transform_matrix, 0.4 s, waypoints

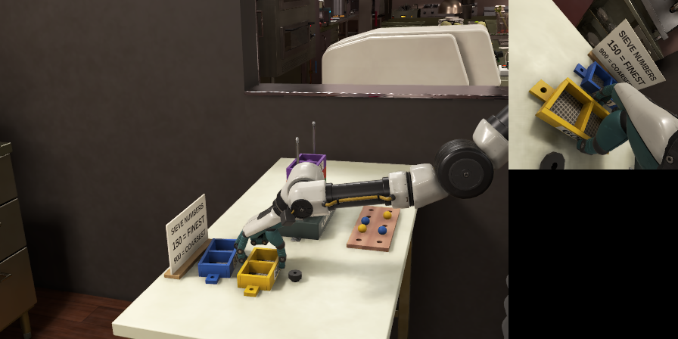R 639 -213 784, 0 -14 -99, 100 -2 0, 67, tips 15 4 125, 24 86 125, 6 86 125, -10 40 64, -21 39 58. Base. Camera 340 911 1375, 25 -92 -31, -97 -25 -5
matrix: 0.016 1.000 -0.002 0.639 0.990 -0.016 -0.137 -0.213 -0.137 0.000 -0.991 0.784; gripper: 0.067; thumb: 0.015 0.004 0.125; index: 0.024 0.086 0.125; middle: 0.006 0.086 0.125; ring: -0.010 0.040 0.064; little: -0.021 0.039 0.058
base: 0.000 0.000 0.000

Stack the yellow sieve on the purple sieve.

matrix: 0.007 1.000 -0.002 0.638 0.991 -0.008 -0.136 -0.230 -0.136 -0.001 -0.991 0.825; gripper: 0.051; thumb: 0.017 0.038 0.121; index: 0.023 0.068 0.124; middle: 0.006 0.069 0.122; ring: -0.010 0.040 0.060; little: -0.021 0.039 0.054
